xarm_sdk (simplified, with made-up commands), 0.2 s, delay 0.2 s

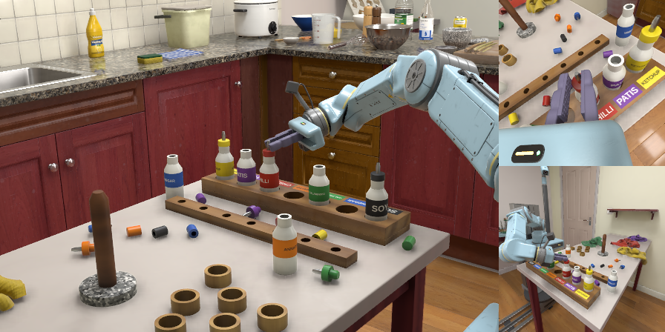R 713 -266 134, 49 82 -30, 86 -51 0, 15. Camera -103 737 506, 63 -71 -31, -76 -65 -3
arm.set_servo_cartesian([712.8, -265.9, 134.4, 179.7, -72.8, 59.5])
arm.set_gripper_position(179)

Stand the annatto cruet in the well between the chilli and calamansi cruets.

arm.set_servo_cartesian([709.5, -275.1, 144.2, 180.5, -68.7, 58.8])
arm.set_gripper_position(220)
